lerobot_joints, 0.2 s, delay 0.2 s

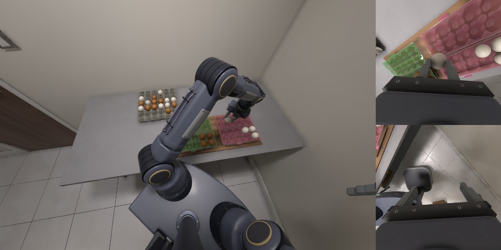R joints 19 -5 0 100 -19 79 -17, 326 -398 1155, 0 0 -100, 0 -100 0, 110. L joints -28 56 -13 77 -22 63 41, 535 82 943, -3 22 -97, 16 -96 -23, 38. Torso joints 568. Base. Head 35 58. Camera 29 38 1567, 43 30 -85, 57 -82 0
{"right_j1.pos": 19.3, "right_j2.pos": -5.2, "right_j3.pos": -0.3, "right_j4.pos": 99.8, "right_j5.pos": -19.2, "right_j6.pos": 79.1, "right_j7.pos": -17.0, "right_grip.pos": 100, "left_j1.pos": -27.6, "left_j2.pos": 56.3, "left_j3.pos": -13.3, "left_j4.pos": 76.6, "left_j5.pos": -21.9, "left_j6.pos": 62.8, "left_j7.pos": 41.1, "left_grip.pos": 34, "t1.pos": 568.1, "forward.pos": 0.0, "left.pos": 0.0, "turn_left.pos": 0.0, "pan.pos": 35.0, "tilt.pos": 58.0}

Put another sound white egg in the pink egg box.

{"right_j1.pos": 19.4, "right_j2.pos": -5.2, "right_j3.pos": -0.4, "right_j4.pos": 99.8, "right_j5.pos": -19.2, "right_j6.pos": 79.0, "right_j7.pos": -17.1, "right_grip.pos": 100, "left_j1.pos": -34.3, "left_j2.pos": 66.6, "left_j3.pos": -9.6, "left_j4.pos": 62.2, "left_j5.pos": -20.8, "left_j6.pos": 69.9, "left_j7.pos": 42.2, "left_grip.pos": 32, "t1.pos": 568.8, "forward.pos": 0.0, "left.pos": 0.0, "turn_left.pos": 0.0, "pan.pos": 35.0, "tilt.pos": 58.0}
